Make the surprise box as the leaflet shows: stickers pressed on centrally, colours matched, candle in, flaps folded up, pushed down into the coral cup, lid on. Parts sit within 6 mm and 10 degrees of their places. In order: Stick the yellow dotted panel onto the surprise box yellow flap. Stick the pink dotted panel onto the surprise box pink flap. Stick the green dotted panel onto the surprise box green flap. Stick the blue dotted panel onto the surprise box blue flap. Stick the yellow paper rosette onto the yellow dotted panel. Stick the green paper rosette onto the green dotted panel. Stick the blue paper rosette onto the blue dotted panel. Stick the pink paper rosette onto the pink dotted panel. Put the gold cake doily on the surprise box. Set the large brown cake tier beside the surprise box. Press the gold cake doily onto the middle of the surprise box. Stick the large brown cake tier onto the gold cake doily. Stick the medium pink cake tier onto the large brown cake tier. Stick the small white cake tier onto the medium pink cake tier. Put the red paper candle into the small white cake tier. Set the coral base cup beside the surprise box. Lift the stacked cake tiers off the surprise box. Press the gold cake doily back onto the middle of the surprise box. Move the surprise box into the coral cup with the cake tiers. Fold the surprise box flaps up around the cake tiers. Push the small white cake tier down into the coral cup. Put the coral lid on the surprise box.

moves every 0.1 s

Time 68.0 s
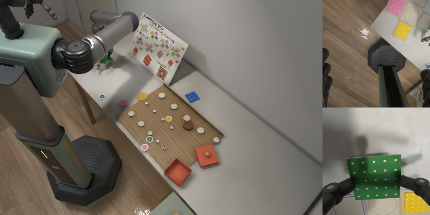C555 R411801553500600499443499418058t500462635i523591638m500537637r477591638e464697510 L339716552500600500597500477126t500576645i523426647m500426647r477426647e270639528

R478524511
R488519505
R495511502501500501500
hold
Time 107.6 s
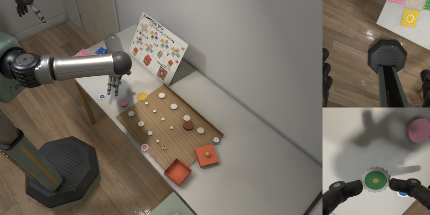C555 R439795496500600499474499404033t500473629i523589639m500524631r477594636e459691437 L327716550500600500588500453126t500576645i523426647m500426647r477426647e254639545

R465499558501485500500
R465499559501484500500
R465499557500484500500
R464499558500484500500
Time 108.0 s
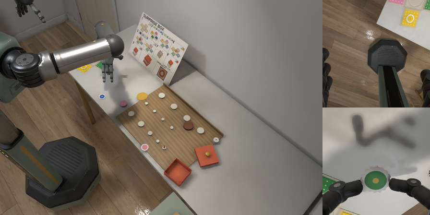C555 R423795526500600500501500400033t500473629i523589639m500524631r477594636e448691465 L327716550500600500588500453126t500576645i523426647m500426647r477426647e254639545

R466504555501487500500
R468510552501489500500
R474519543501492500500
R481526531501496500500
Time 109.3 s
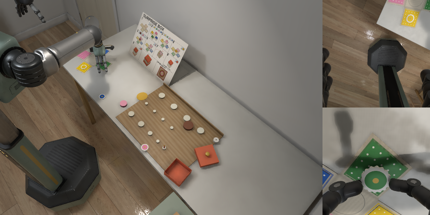C555 R406808555500600500519500402033t500473629i523589639m500524631r477594636e419701491 L327716550500600500588500453126t500576645i523426647m500426647r477426647e253639545

R502499498
hold
hold
hold
R498506498497500499500
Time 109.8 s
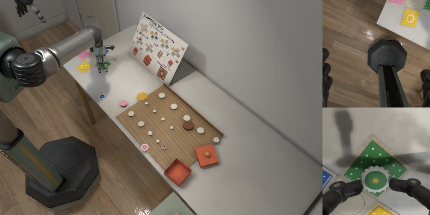C555 R406808555500600500519500402033t500473629i523589639m500524631r477594636e420701491 L327716550500600500588500453126t500576645i523426647m500426647r477426647e253639545

R497511498495500499500
R496511499497500499500
R498509499499500499500
R500508498
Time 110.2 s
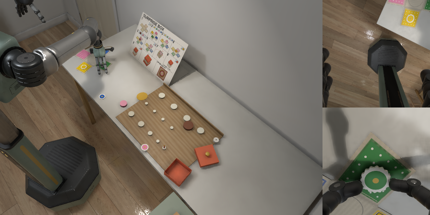C555 R405813555501600495519495402033t500473629i523589639m500524631r477594636e412705494 L327716550500600500588500453126t500576645i523426647m500426647r477426647e254639545

R500507498500500500500
R500506498
R500506498
hold
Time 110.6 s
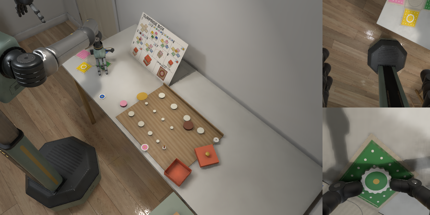C555 R406815555502600495519495402034t500473628i523589639m500525630r477594636e410707494 L327716550500600500588500453126t500576645i523426647m500426647r477426647e254639545

R500505498
hold
hold
R500502498t500501500m500496500
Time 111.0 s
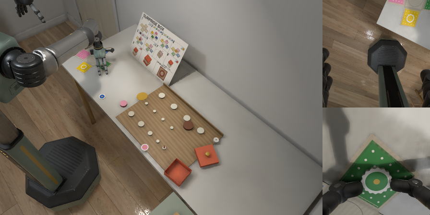C555 R406815555502600495519495402034t500474628i523589639m500526630r477594636e409707495 L327716550500600500588500453126t500576645i523426647m500426647r477426647e254639545

R500500498t500501500m500499500
R500499499t500499500m500501500
hold
R500498498t500498500m500501500
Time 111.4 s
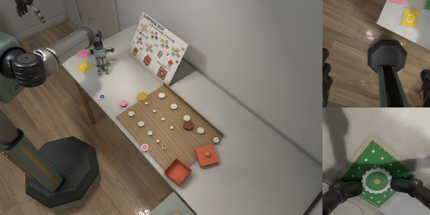C555 R406815555501600495519495402035t500473628i523589639m500526630r477594636e410707495 L327716550500600500588500453126t500576645i523426647m500426647r477426647e254639545

R500496497t500498500m500502500
R500487498t500496500i500502499m500504500r500501499
R500476497t500496501i500507495r500504496
R501461492500498499500t500496501i500510493m500503501r500505496
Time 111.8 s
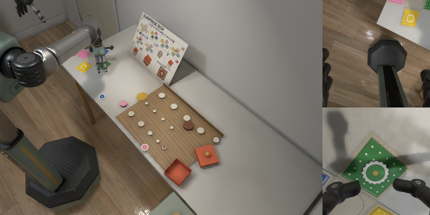C555 R406808555502600495520495402042t500470628i523593637m500529630r477594636e413703494 L327716550500600500588500453126t500576645i523426647m500426647r477426647e253639545

R502454482500496499500i500510492r500505496
R505462465501494500500i500507494
R508477448501492501500i500504496r500504496
R509490439501491501500r500505496e546488461
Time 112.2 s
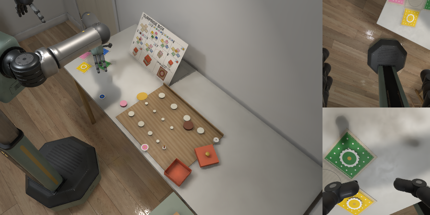C555 R407794538502600497529497404044t500468629i523601630m500530631r477599632e433692483 L327716550500600500588499453126t500576645i523426647m500426647r477426647e253639545

R509497435501491501500
R509500433500490501500i500501499
R509501434500490501500
R508505435500491501500
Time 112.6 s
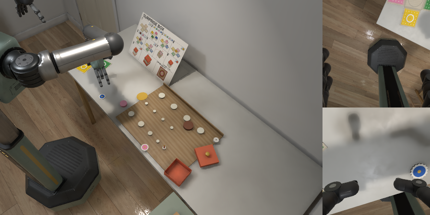C555 R411794509501600499543499410045t500468629i523602629m500530631r477602629e450690462 L327716550500600500588500453126t500576645i523426647m500426647r477426647e253639545

R507511437501491501500
R506520447501492501500
R505529459500495500500e509511474
R503530473499497500500e503513487
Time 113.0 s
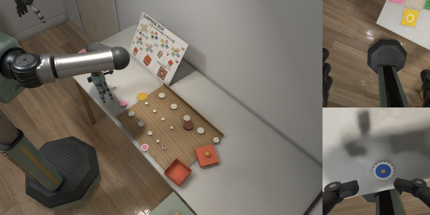C555 R413804488500600500551500414045t500468629i523602629m500530631r477603629e457693445 L327716550500600500588500453126t500576645i523426647m500426647r477426647e254639545

R502525484e501513492
R500515492
R500505497
hold
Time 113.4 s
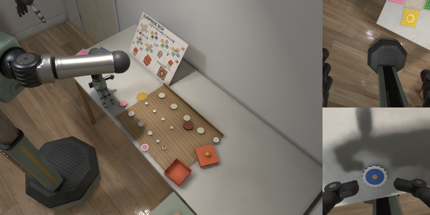C555 R414810485500600500552499415045t500468629i523602629m500530631r477603629e457697442 L327716550500600500588500453126t500576645i523426647m500426647r477426647e254639545

hold
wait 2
R499499500
R498499501
hold
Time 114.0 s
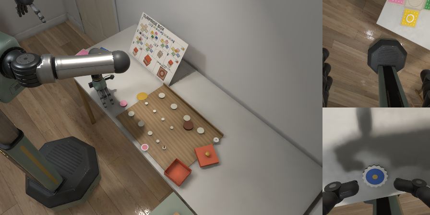C555 R414810486500600500552500414045t500468629i523602629m500530631r477603629e457697443 L327716550500600500588500453126t500576645i523426647m500426647r477426647e254639545

hold
hold
R498505498
R498510497501500500500
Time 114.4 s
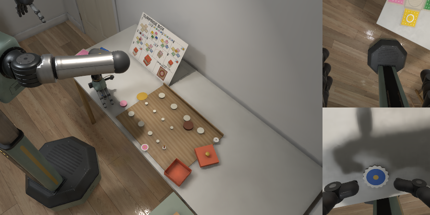C555 R413811486500600500552500414045t500468629i523602629m500530631r477603629e457698443 L327716550500600500588500453126t500576645i523426647m500426647r477426647e254639545

R498511497
R499509499
R499507500
R499506499
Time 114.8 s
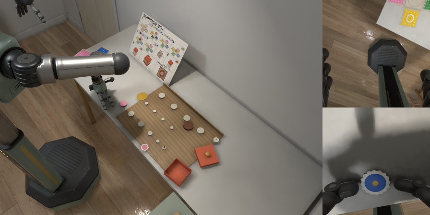C555 R413815485500600500552500414045t500468629i523602629m500530631r477603629e457700443 L327716550500600500588500453126t500576645i523426647m500426647r477426647e254639545

R499506499
R499505499
hold
hold
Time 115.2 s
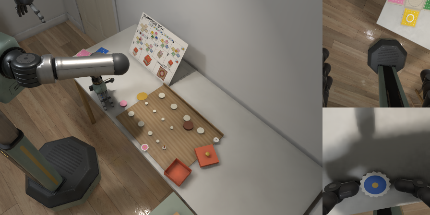C555 R413816485501600500552500415045t500468628i523602629m500531629r477603629e456701443 L327716550500600500588500453126t500576645i523426647m500426647r477426647e254639545

hold
R499500499t500504501m500497501
R499498499t500506501m500494501
R499497499m500491501
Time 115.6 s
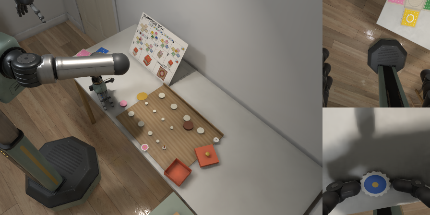C555 R413816485500600500552500414038t500471629i523602629m500528630r477603629e456701443 L327716550500600500588500453126t500576645i523426647m500426647r477426647e254639545

Rt500505500m500496500
Rm500499500
Rt500500499i500499501m500498499r500499501
Rt500501498i500497503m500495498r500496503
Ri500495504r500494505
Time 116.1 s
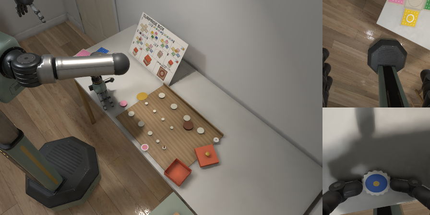C555 R413816485500600500552500414034t500473629i523602630m500525630r477602630e457701443 L327716550500600500588500453126t500576645i523426647m500426647r477426647e254639545

Rt500503499i500494505m500494499r500494505
Ri500494505r500494505
Rt500504499i500494505r500494505
Ri500493505r500494505
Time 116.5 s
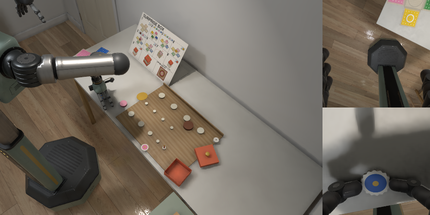C555 R413815485500600500552500414034t500472629i523596634m500524631r477597634e456701443 L327716550500600500588500453126t500576645i523426647m500426647r477426647e254639545

R500499500m500494498r500494505
R500490500501500500500i500493505
R499479500
R499466499i500493504r500498501
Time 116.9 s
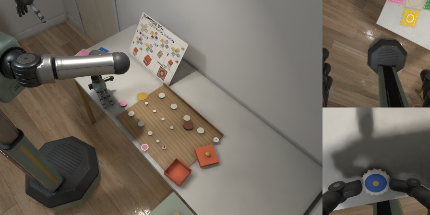C555 R413811485500600501552500415034t500473629i523590639m500524631r477590640e457698442 L327716550500600500588500453126t500576645i523426647m500426647r477426647e254639545

R500458498i500494504e505475494
R500459498
R499467499i500495502
R499481499i500498501
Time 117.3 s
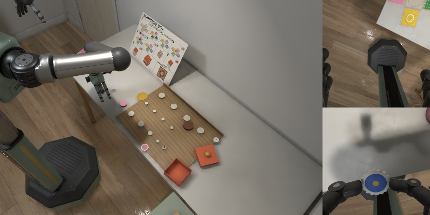C555 R413796485500600501552501414034t500473629i523585642m500524631r477586642e459689439 L327716550500600500588500453126t500576645i523426647m500426647r477426647e254639545

hold
Ri500498501
hold
hold
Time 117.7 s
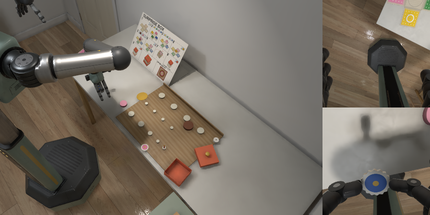C555 R413793485500600501552501415034t500473629i523581644m500524631r477585642e459688439 L327716550500600500588500453126t500576645i523426647m500426647r477426647e254639545

hold
hold
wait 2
R499499499 B504501501
B514505506
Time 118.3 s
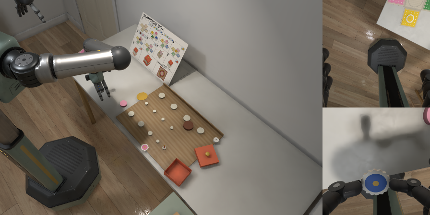C555 R413793486500600501552501415034t500473629i523580644m500524631r477585642e459688440 L327715550500600500588500453126t500576645i523426647m500426647r477426647e254639546

B526509512
B533513516
B534513516
B528511513
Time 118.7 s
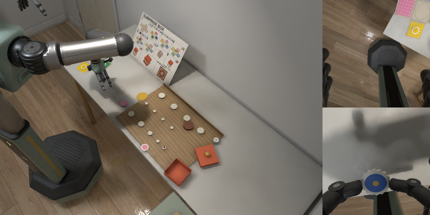C555 R412794507500600500556500417034t500473629i523580644m500524631r477585642e460688460 L323717568500600499590500457126t500576645i523426647m500426647r477426647e251639557

B516506508
hold
hold
hold
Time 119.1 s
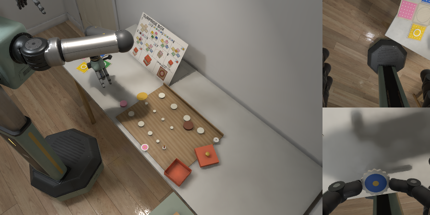C555 R411793508500600501557501418034t500473629i523580644m500524631r477585642e461688465 L322715567501600500591500458126t500576645i523426647m500426647r477426647e248638560

hold
hold
hold
hold
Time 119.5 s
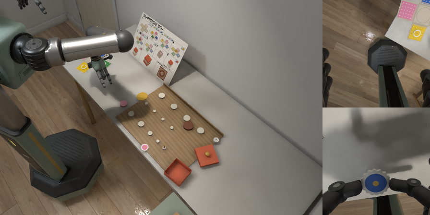C555 R412793509500600500557500418034t500473629i523580644m500524631r477585642e461688466 L322716570500600499591500458126t500576645i523426647m500426647r477426647e250639560

hold
hold
R499499500
R498500511t500503499
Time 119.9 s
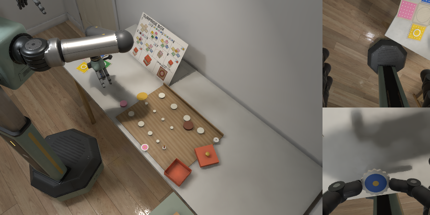C555 R411793509500600501557501418034t500473629i523580644m500524631r477585642e460688466 L322716568500600500591500458126t500576645i523426647m500426647r477426647e249639560

R496500523i500501499m500495497r500506496
R494499535i500503498r500507496
R492499545i500504498m500496498r500507495
R490499553t500502499i500505498r500506496
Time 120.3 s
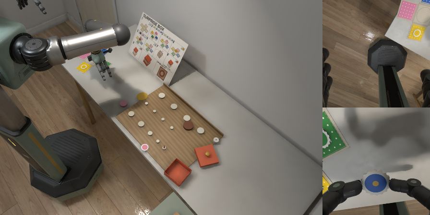C555 R409793527500600500557500418034t500472629i523583642m500524630r477590639e456689477 L322716569500600500591500458126t500576645i523426647m500426647r477426647e249639560

R489499558i500504498
R490500558500500501500i500503498r500500499
R490500559r500501499e468500542
R490499558
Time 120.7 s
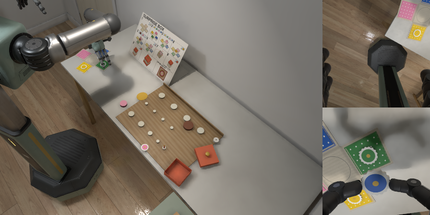C555 R405794553500600500557500418034t500472629i523587641m500524630r477592637e444689496 L322716569500600500591500458126t500576645i523426647m500426647r477426647e249639560

R490500559i500502499r500497501
R491506556r500497502
R492513552500501500500r500497502
R493520542r500499501
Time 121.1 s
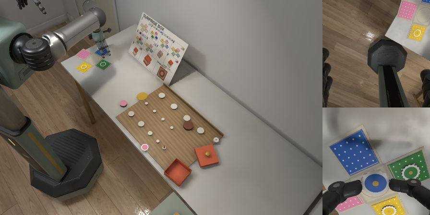C555 R402798578500600499557500418034t500472629i523589640m500524630r477590639e424692513 L322716569500600500591500458126t500576645i523426647m500426647r477426647e249639560

R495525531
R498525520
R499520510
R500511503
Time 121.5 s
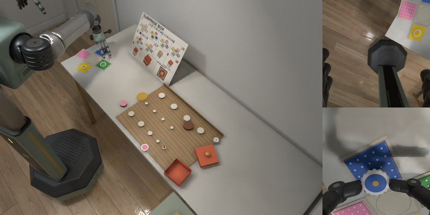C555 R400808586500600499557499418034t500472629i523589640m500524630r477589639e407701520 L322716569500600500591500458126t500576645i523426647m500426647r477426647e249639560

R501503500501500500500
hold
hold
hold
hold
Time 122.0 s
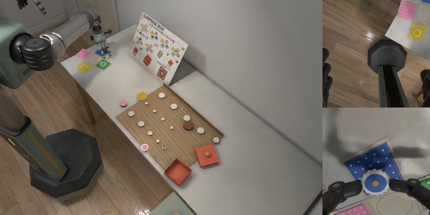C555 R401808587500600500557500418034t500472629i523589640m500524630r477589639e406702520 L322716569500600500591500458126t500576645i523426647m500426647r477426647e249639560

R501498497
hold
hold
hold
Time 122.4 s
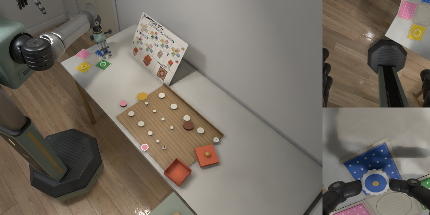C555 R401808586500600500557500418034t500472629i523589640m500524630r477589639e407702520 L322716569500600500591500458126t500576645i523426647m500426647r477426647e249639560

R498506498498500499500
R497513498496500498500
R497514499497500498500
R498510499499500498500
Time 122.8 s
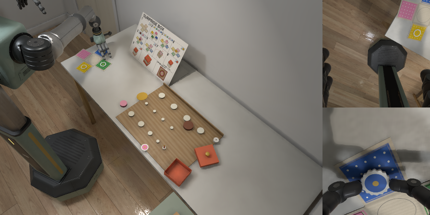C555 R400813587502600496557495418034t500472629i523589640m500524630r477589639e394707522 L322716569500600500591500458126t500576645i523426647m500426647r477426647e249639560

R500508498
R501507497
R501506496
R501508496e497506498
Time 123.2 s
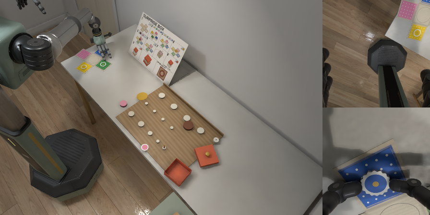C555 R400815587503600496557494418034t500472628i523589640m500524630r477590639e388712522 L322716569500600500591500458126t500576645i523426647m500426647r477426647e249639560

hold
hold
hold
hold
R500503497m500497500r500499501
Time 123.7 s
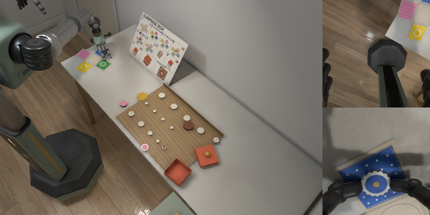C555 R400815587504600495557494418034t500473628i523589639m500525630r477591638e387712522 L322716569500600500591500458126t500576645i523426647m500426647r477426647e249639560

R500500498500500500500t500501500m500499500r500499500
R500499498t500499500m500501500r500500499
Rr500500499
R500499497t500498500m500501500r500500501
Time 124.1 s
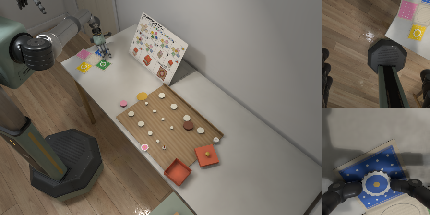C555 R400815588504600495557493418035t500473628i523589639m500526630r477591638e386712522 L322716569500600500591500458126t500576645i523426647m500426647r477426647e249639560

R500498497t500498500m500502500r500501500
R500497497t500495500m500504500r500500501
R501495497t500496500r500499500
R501485496i500503498r500497502
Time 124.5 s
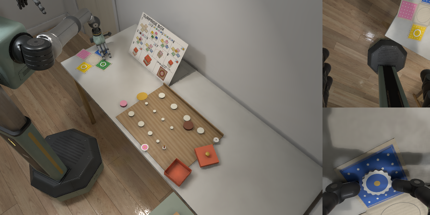C555 R400814588504600495557494418041t500469628i523589639m500529630r477590639e387711522 L322716569500600500591500458126t500576645i523426647m500426647r477426647e249639560

R501473494t500499501i500506496r500502498
R504465488500502500500i500510493r500510492
R507462482500504500500i500510493r500514489
R510464476500507501500t500500501i500508494m500501501
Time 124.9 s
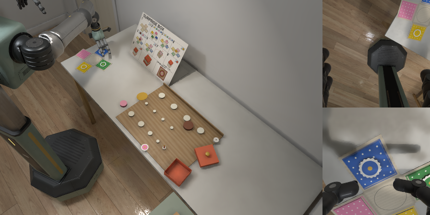C555 R401803585504600496555494416044t500468628i523596635m500530630r477590639e407698521 L322716569500600500591499458126t500576645i523426647m500426647r477426647e249639560

R516476463499512501500i500505496
R522487452500517500500e558490469
R525494444500523500500r500505495e556486463
R526498439500528501500i500501499e552492459
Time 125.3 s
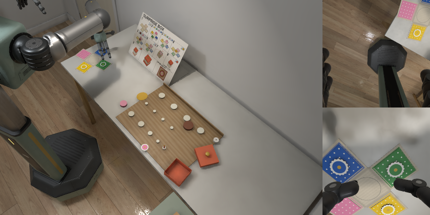C555 R408794569503600496536495407045t500468629i523602630m500531631r477598633e432691507 L322716569500600500591499458126t500576645i523426647m500426647r477426647e249639560

R527501436500530501500r500503498e549501452
R528501437500530501500r500505496e543504449
R527500438500530500500r500503497
R527500438500531500500r500503497
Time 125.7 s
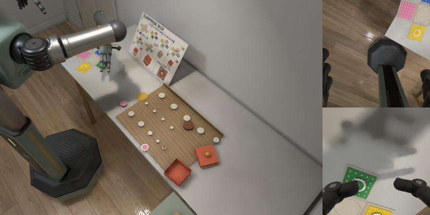C555 R422794538500600497485497401045t500468629i523601630m500531631r477601631e453691483 L322716569500600500591500458126t500576645i523426647m500426647r477426647e249638560

R527501438500531500500i500502498r500502498
R527500438500530500500r500503498
R527500439500530500500
R527500439500530500500r500503497
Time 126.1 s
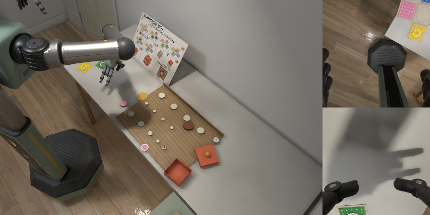C555 R432794514499600498446497416045t500468629i523601631m500531631r477601631e463691453 L322716569500600500591500458126t500576645i523426647m500426647r477426647e249639560

R526500439500530500500
R526500438500530500500r500501499
R526500437500531500500
R526499438500530499500
